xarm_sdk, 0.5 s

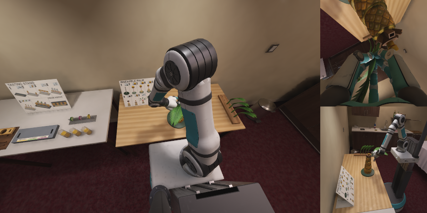R 444 -40 1120, 17 -79 -59, 18 -56 81, 8, tips 0 -11 147, 14 -4 146, 7 10 146, -7 11 147, -12 -3 147. Base. Camera 12 178 1786, 55 -8 -83, -14 -99 0
arm.set_servo_cartesian([443.8, -40.3, 1119.5, 126.2, 2.7, 14.1])
arm.set_gripper_position(42)
arm.move_thumb(0.0, -10.9, 146.8)
arm.move_index(14.2, -4.4, 146.0)
arm.move_middle(6.7, 9.6, 146.3)
arm.move_ring(-7.5, 10.7, 147.5)
arm.move_little(-11.6, -3.4, 146.8)
base.move(0.0, 0.0, 0.0)

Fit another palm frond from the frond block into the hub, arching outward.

arm.set_servo_cartesian([453.7, -46.4, 1107.3, 126.3, 2.8, 14.1])
arm.set_gripper_position(56)
arm.move_thumb(-3.0, 7.1, 134.8)
arm.move_index(1.2, 3.6, 138.0)
arm.move_middle(-9.3, -13.4, 124.4)
arm.move_ring(6.6, -15.3, 126.5)
arm.move_little(12.4, 4.6, 128.8)
